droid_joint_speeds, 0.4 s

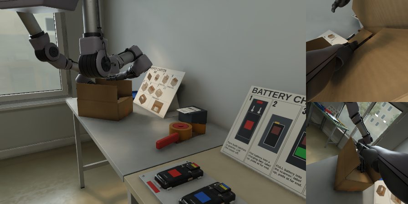R joints -14 6 114 59 -81 -71, 338 -124 183, 9 32 -94, 26 91 33, 29, tips 56 104 74, 30 143 97, 5 153 102, -20 145 98, -44 122 85. L joints 19 -4 52 54 -74 -102, 443 64 48, 2 -30 -95, -7 95 -30, 30, tips 55 -104 75, 30 -144 97, 5 -154 102, -20 -144 97, -44 -122 85. Torso joints 674. Base. Camera -638 -766 434, 88 40 -26, 41 -91 1

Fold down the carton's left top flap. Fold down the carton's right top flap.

[-0.35, -0.27, 0.12, -0.05, 0.10, -0.29, 0.70, 0.000, 0.000, 0.000, 0.000, 0.000, 0.000, 0.000, 0.000, 0.000, 0.000, 0.000, 0.000, 0.000, 0.000, 0.000, 0.01, 0.00, -0.01, 0.00, 0.00, 0.00, 0.69, 0.001, 0.000, -0.003, 0.000, 0.000, 0.000, 0.000, -0.002, -0.005, 0.000, 0.000, 0.006, 0.000, 0.000, 0.000, 0.000, 0.000, 0.000, 0.000]
